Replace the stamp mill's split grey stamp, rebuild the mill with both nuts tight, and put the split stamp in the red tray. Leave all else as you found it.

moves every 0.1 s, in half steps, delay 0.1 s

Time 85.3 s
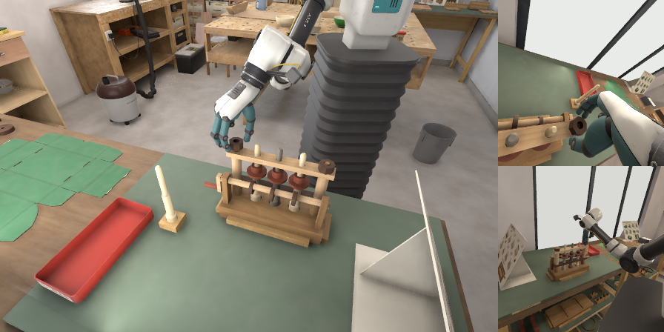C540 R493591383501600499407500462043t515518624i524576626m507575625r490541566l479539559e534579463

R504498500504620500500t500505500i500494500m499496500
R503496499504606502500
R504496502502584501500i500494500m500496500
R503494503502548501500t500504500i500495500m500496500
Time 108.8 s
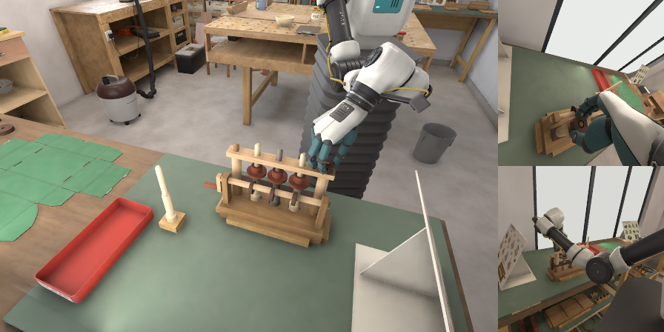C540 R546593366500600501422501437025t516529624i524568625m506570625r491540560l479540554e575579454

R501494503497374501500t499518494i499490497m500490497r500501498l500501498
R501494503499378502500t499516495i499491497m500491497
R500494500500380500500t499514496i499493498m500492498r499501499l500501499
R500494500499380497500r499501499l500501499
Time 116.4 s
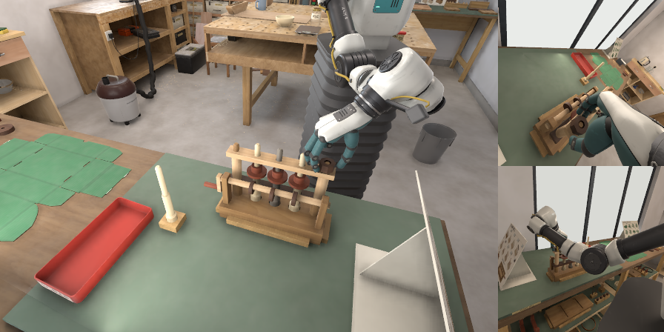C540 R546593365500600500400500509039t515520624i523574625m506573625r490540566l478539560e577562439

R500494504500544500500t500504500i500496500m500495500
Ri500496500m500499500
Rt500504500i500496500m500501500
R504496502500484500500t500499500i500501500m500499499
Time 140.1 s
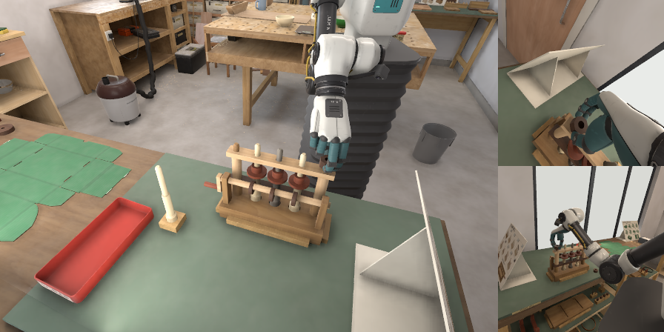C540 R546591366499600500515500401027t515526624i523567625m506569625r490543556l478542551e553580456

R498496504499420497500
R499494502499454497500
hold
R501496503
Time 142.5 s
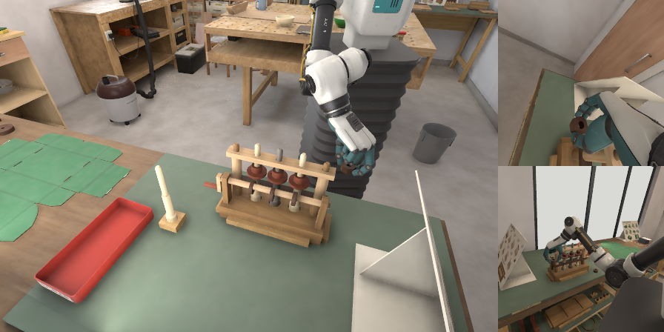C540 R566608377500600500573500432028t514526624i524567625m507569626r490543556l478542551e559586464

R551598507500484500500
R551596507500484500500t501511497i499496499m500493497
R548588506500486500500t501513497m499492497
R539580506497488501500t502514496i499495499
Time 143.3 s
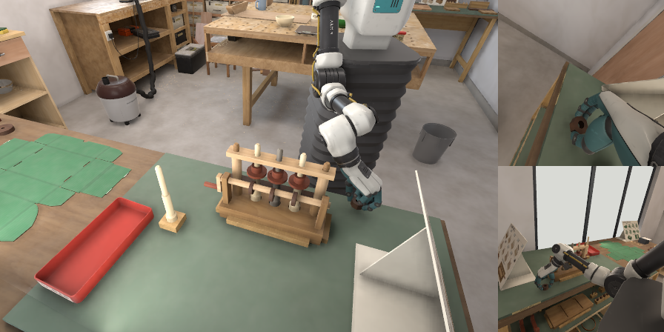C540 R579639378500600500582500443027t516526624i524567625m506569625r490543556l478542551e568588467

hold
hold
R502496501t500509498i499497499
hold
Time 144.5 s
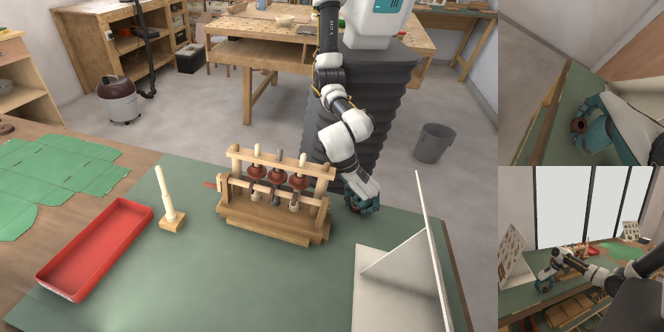C540 R579643378500600499582500443028t515525624i523567625m507569626r490543556l478542551e569589468

R502496501500500500500t500497500i500503500m500503500
R502496501t500495500i500505500m500505500
Rt500492500i500508500m500508499r500500503l500498504
Rt500494500m500506499r500499504l500499503
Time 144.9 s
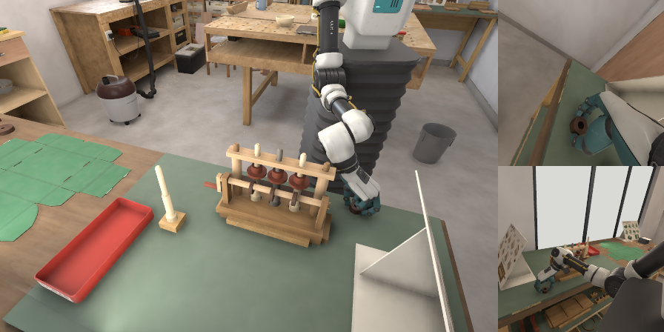C540 R579643378500600500582500443039t515520624i524573625m507574626r490543556l478541551e569588467

Rt500497500m499503500r500498507l501498506
Rr500499504l500500503
Rr500501504l500500503
Rr500500502l500500502
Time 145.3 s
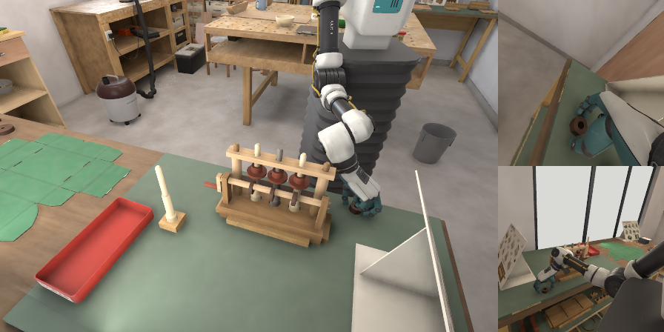C540 R579643378500600500582500443045t515517624i524576625m506577626r490542563l478540557e569588467

Rr500500502
hold
Rr500499501l501500501
Rr500499501
Rr500499501
R501486503r500500501l500499501
R501466503
R495442502m500499500
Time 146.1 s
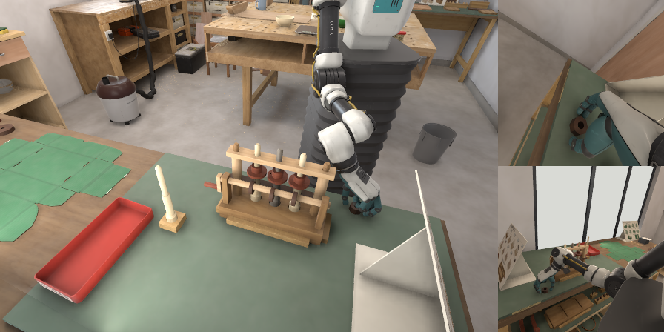C540 R579641378500600499582500443045t515517624i524576625m506577626r490540566l479539559e569589468

R485420500
R468404499
R451396498
R439394500
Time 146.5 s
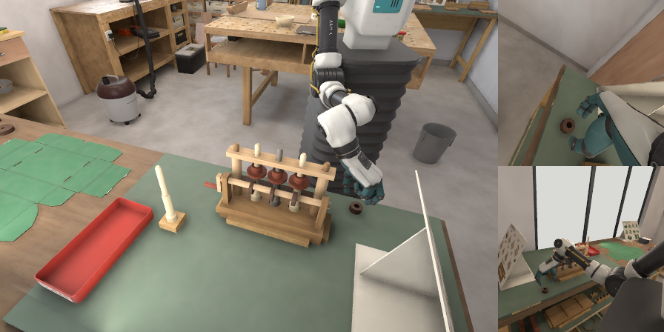C540 R574626378500600499582500443045t515517624i524576625m506576626r490540566l479539560e564588466

R434392497
R435394498
R435394498
R431396498500510500500
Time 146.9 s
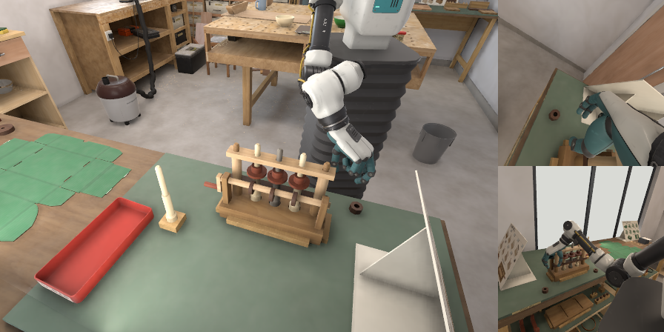C540 R561605377500600499582500443045t515517624i524576625m506576626r490540566l479539560e551583461

R425402498500524500500
R422418499501540498500
R426442498501556498500
R435464500500568500500
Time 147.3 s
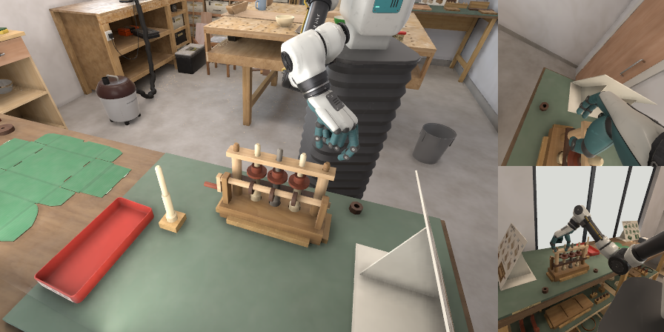C540 R545588376500600499570499428045t515517624i524576625m506576626r490540566l479539560e537578460

R442478499500572500500
R446484498500574500500
R448486499500572500500
R448486499502572501500
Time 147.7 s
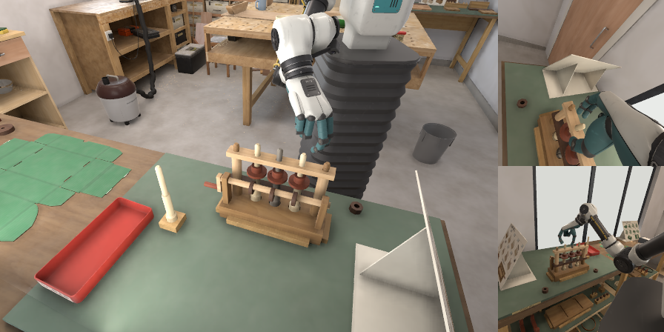C540 R533584376501600500527499404045t515517624i524576625m506576626r490540566l479539560e535580464

R446486498502572501500
R451496498499568502500
R457514499499558502500
R470532500501540503500
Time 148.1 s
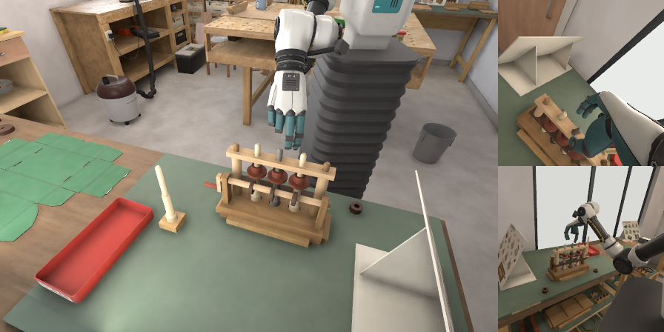C540 R522582375501600499479499402045t515517624i524576625m506576626r490540566l479539560e538581463

R486538503502520501500
R498532504
hold
hold
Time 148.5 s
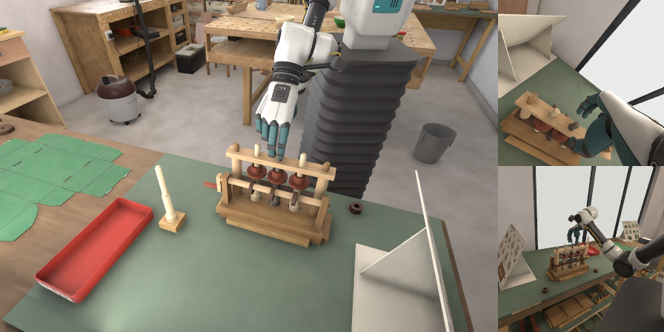C540 R519589375501600500466500406045t515517624i524576625m506576626r490540566l479539560e539582465

hold
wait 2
R502514501
R501528498499500502500
R502536501
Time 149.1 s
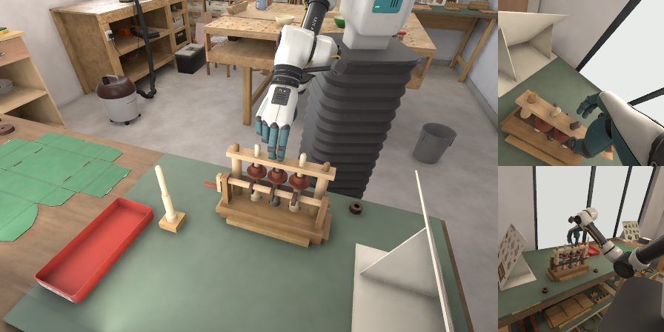C540 R519592375500600500467500406045t515517624i524576625m506576626r490540566l479539560e540583466

R502530501t500506500i500495500m500494500
R502520501t500503500i500499500m500498499
Rt501514498i499494499m500493498r500500498l500501498
Rt500504500i500496500m500495500r500499500l501500500
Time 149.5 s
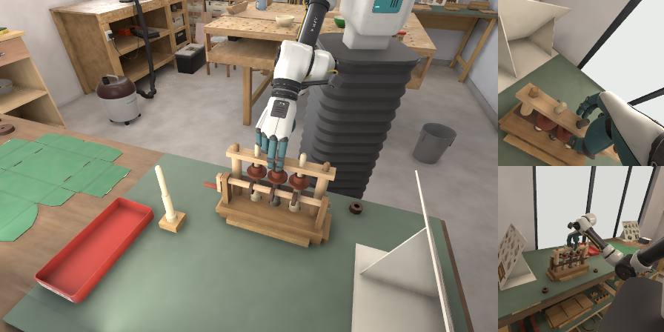C540 R519597375500600500466500406038t515521624i524574625m506573625r490540566l479539560e540585468

Rm500496501
Rt500496501i501498501m500502501r500500501l500500501
R503496503i500497500
Ri500496500
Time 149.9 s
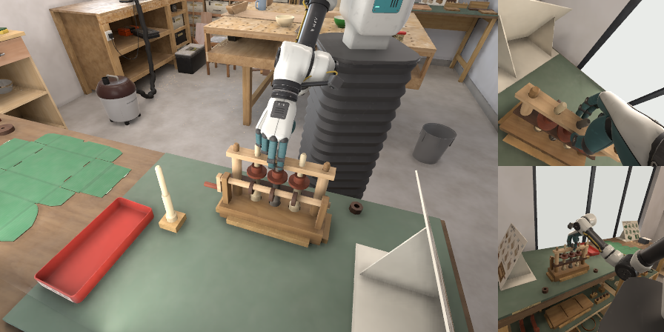C540 R519597375500600500467500406032t515523624i524570625m506571626r490540566l479539560e540585468

Rt501511498i499496499m500493498r500500499l500500499
Rt502525493i499490497m500486496r500500497l501500497
Rt503535487i498484495m500482494
Ri498484495r500500497
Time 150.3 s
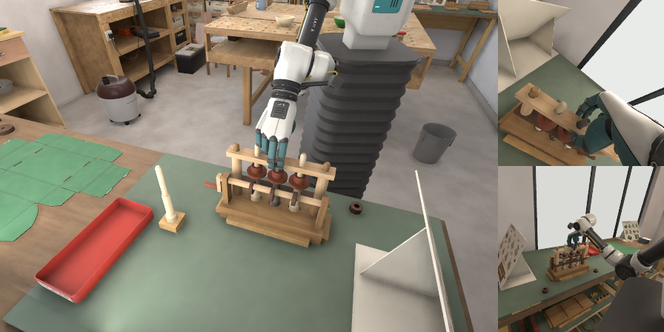C540 R519597375500600500466500406027t515526624i524568625m506568625r490540564l479539558e540585468

Ri498483495m499483494r500500497l501500498
Rt503532487l500500498
Rr500500497l500500498
Rt503530489i498484495m499484494r500500497l500500498
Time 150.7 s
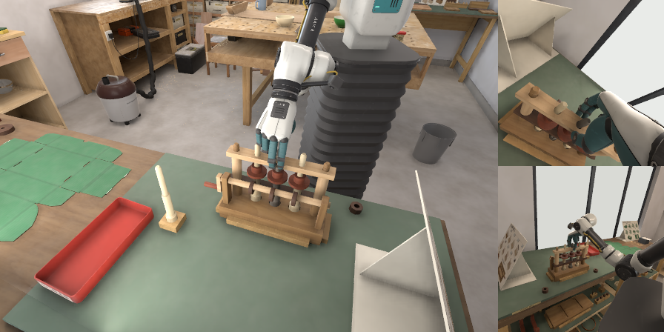C540 R519597375500600500467500406026t516527624i524568625m506568625r490540560l479539555e540585468

Rt502527491i498485496m499486495l500501498
Rt502524492i498487496m499487495r500501497l500501498
R502490501t502521494i499489497m500489496l500501498
R502482501t502519494i499490497m500490496
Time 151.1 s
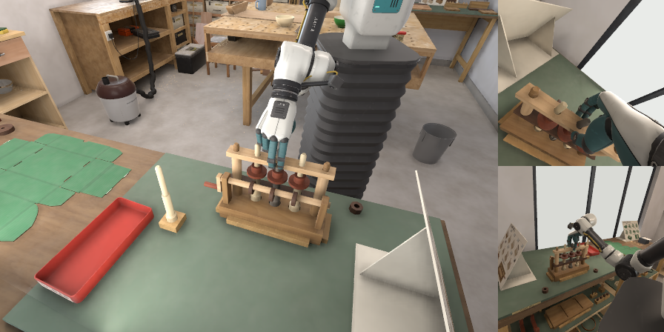C540 R519597375500600500467500406027t515527624i523568625m506568625r491541557l479540552e540585468

R501474503t502518495r499501499l500501499
R503474503i499491498l500501499
R503478503t502523493i499488497m499488496r499502499
Rt502526491i498487496m499487495
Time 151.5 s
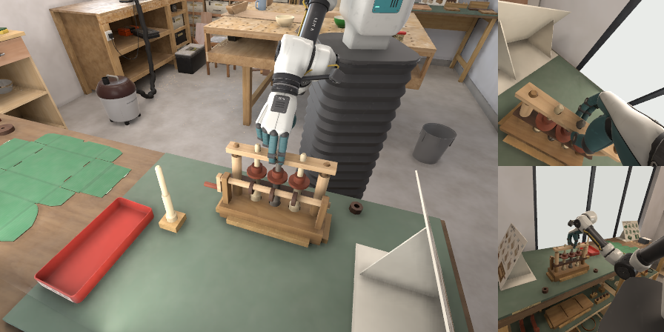C540 R519593375500600500467500406027t516526624i524568625m506568625r490542556l478542551e540584467

Rt502527491
Rt502526491
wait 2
R501478503
R501458503
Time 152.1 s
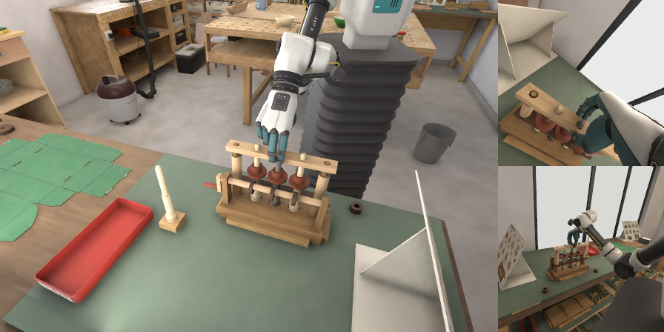C540 R519592375500600500467500406026t515527624i523568625m506568625r490543556l478542551e540583466

R504440502
R507438505
R509454515
R511476529
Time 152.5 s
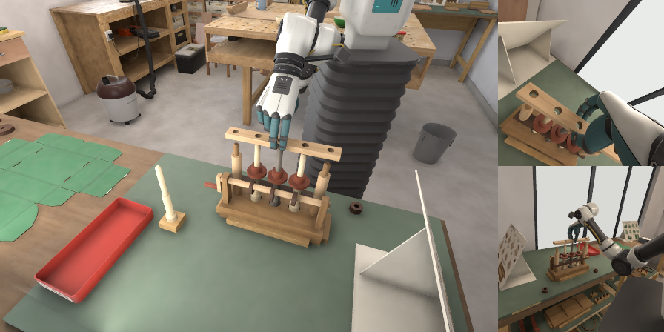C540 R520581376500600500466499406026t515526624i523568625m506568625r490543556l478542551e539580462

R519508547
R523534562
R525564568501500503500
R525584568
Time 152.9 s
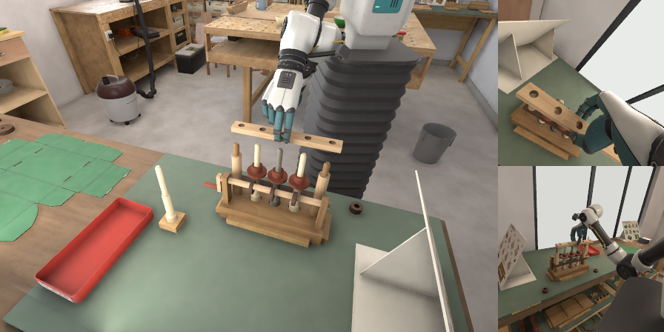C540 R524590388498600500466499406026t515526624i523568625m506568625r490543556l478542551e539587473

R526600561
R522604553
R518606545
R513604536
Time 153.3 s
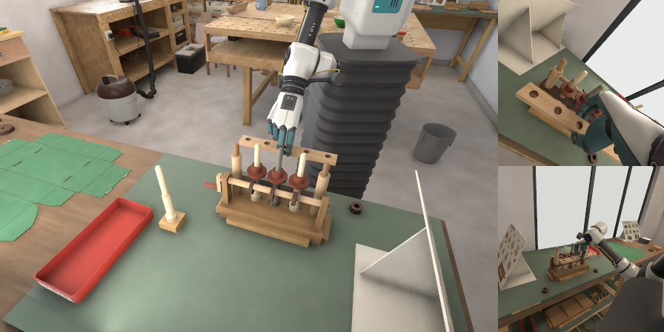C540 R528611398498600500467499406026t515526624i523568625m506568625r490543556l478542551e543594492

R508596521
R505590509
R504586502
R502580501
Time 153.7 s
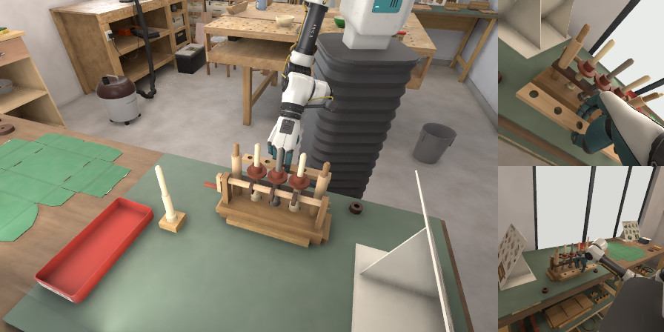C540 R528628400498600500467500406026t515526624i523568625m506568625r490543556l478542551e547596500

R502566501
R500546500
R502522501
hold
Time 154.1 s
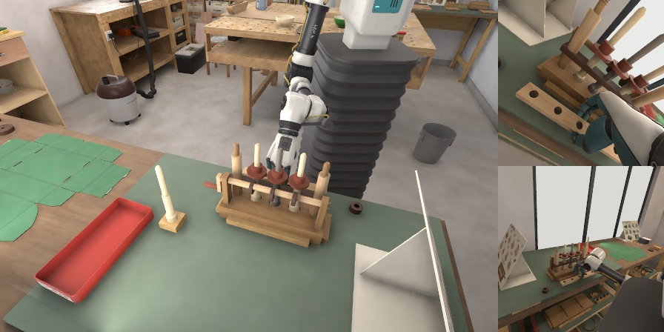C540 R528639400498600500467500406026t515526624i523568625m506568625r490543556l478542551e549597502

hold
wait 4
R501498498
R502498496
hold
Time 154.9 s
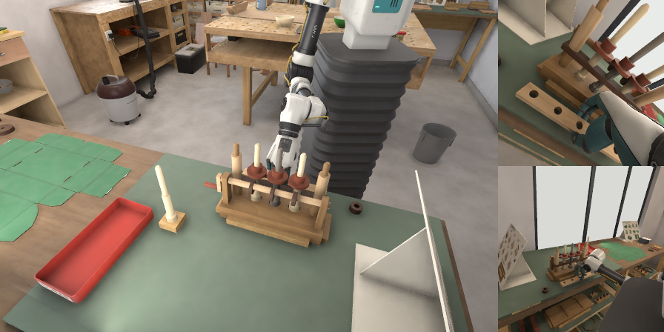C540 R528639400498600500467500406026t515526624i523568625m506568625r490543556l478542551e549597502

hold
R502496501
hold
R502500501
R502508501500498500500
R504516502
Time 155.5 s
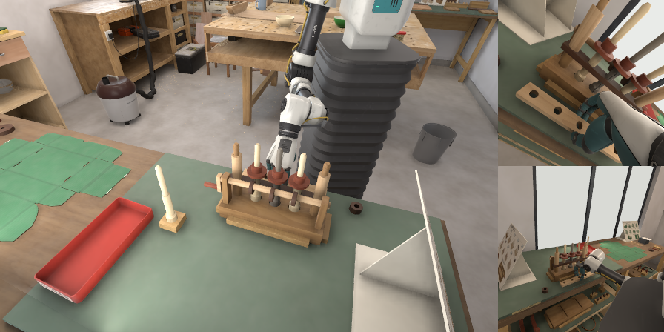C540 R528640400498600500467500406026t515526624i523568625m506568625r490543556l478542551e550597502

R504516502
R504512502t501513497i500494499m500493498
R503504499t500501500i500499500m500499500
Rt500498500i500502500m500502500
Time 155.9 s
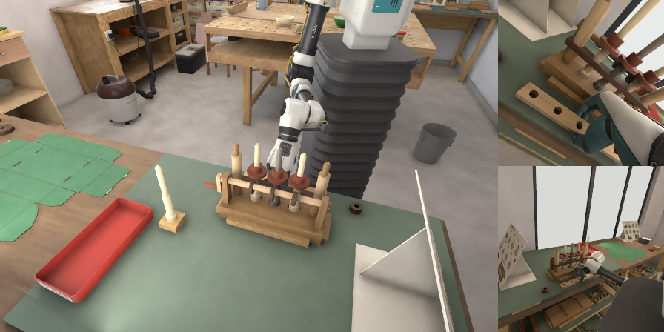C540 R528643400499600500467500405028t515525624i523568625m506568625r490543556l478542551e550597502

Rt500496500i500504500m500504500
Rt500492500i500509500m500508500r500499502l500499501
Rt500492500m500507500r501497503l501497503
Rt500495500i500504500m500507500r500498506l501498505
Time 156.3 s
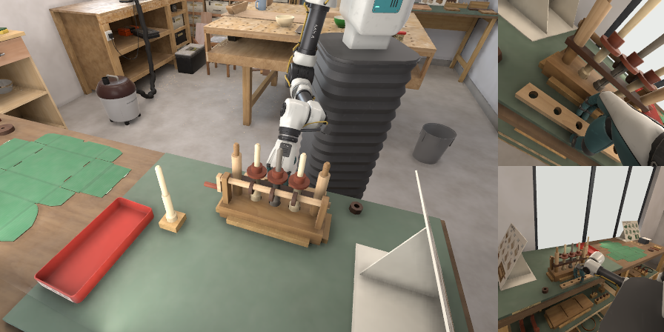C540 R529643400499600500467500405041t515518624i523576625m506572625r490541558l478540552e550597502

Rt500499500m501507501r500499504
Rm501507501r500500503l500500502
Rm501507501r500500502l500500502
Rm501508501r500500502
Rr500500502
Rm501509501r500500502l500500502
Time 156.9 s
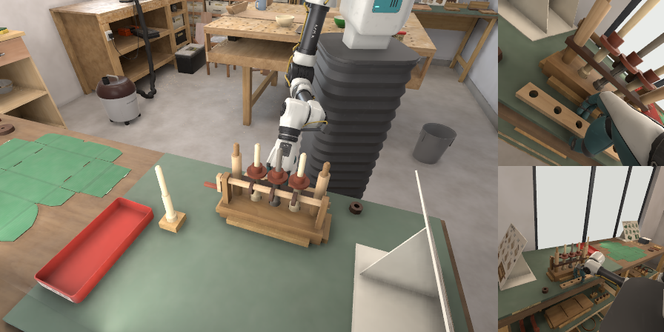C540 R528642400498600500467499406044t515517624i523577625m507574625r490540564l478539558e550597502

Rr500500502
Rm500509501r500500502
R502496496m500509501l501500501
R502480496m500509501
R502458496m500509501
R506432492500494500500m500499500
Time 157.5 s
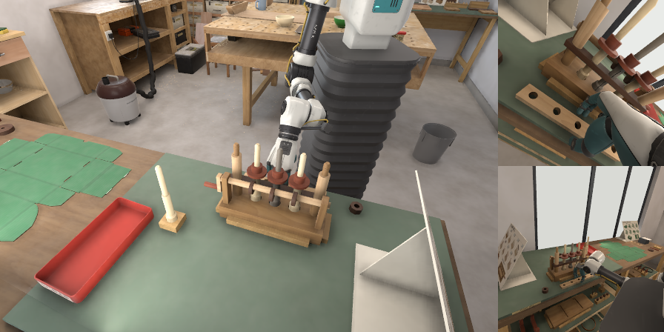C540 R528639400498600500467499406048t515517624i523577625m507583626r490540566l479539559e550597502

R514410489500490500500t500504500i500496500m500496500
R522394484500484500500m500495500
R530386476503478499500t500503500m500494500
R532384471503474499500m500494500
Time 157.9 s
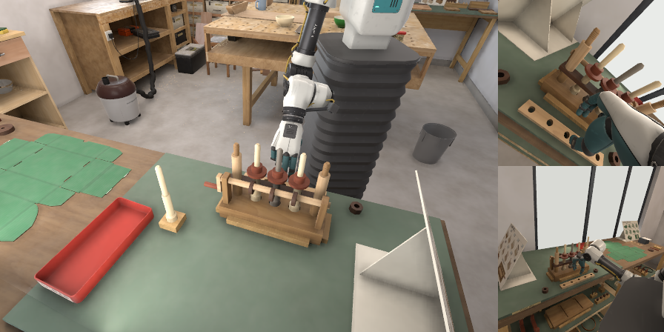C540 R532620397499600500477499403040t515521624i523573625m507578626r490540566l479539559e548596496

R533384464501472498500t500501500i500499500m500499499
R534388456500470500500t500508499i500496500m500497499r500500499l500500499
R535396445500468500500t499500500i501500500m500498500r500500501l500500501
R532406431501466498500t500499500i500501500r500500501
